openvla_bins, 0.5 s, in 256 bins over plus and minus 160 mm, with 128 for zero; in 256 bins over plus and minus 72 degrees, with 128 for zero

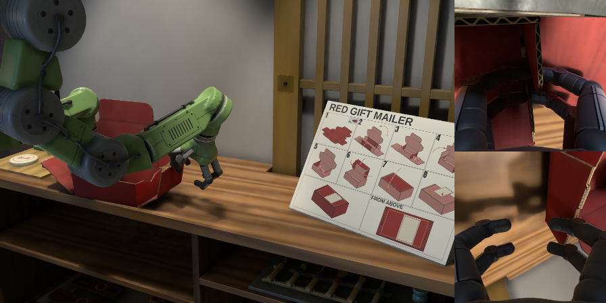R -95 62 1406, -24 65 72, -79 -56 25, 44, tips 18 -30 130, 18 30 130, -18 30 130, -18 -30 131. L -400 90 1558, -5 88 47, -88 -26 40, 0, tips 18 10 130, 18 -6 129, -18 -10 129, -18 6 129. Base. Camera 572, -2 -95 -31

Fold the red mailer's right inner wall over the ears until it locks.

143 136 129 130 124 130 89 128 128 128 128 128 128 128 128 128 128 128 128 130 123 128 135 129 124 0 128 121 122 128 138 120 128 138 121 128 118 120 128 128 128
